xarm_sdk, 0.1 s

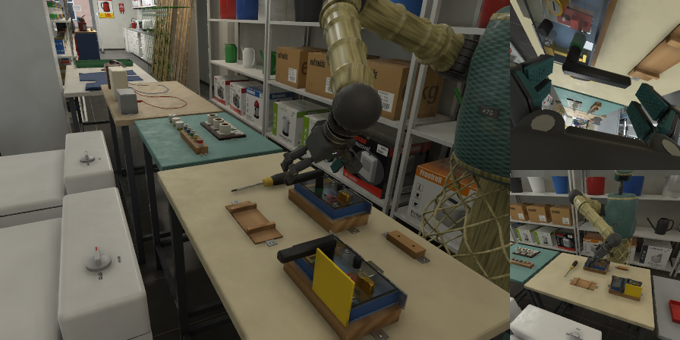R 783 -15 127, -3 -62 -78, 100 1 -4, 112. Camera 1215 625 452, -38 -83 -40, -91 41 2
arm.set_servo_cartesian([783.1, -14.7, 127.0, -176.9, 38.4, 92.3])
arm.set_gripper_position(850)

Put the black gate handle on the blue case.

arm.set_servo_cartesian([782.8, -13.8, 168.0, -177.4, 31.9, 91.8])
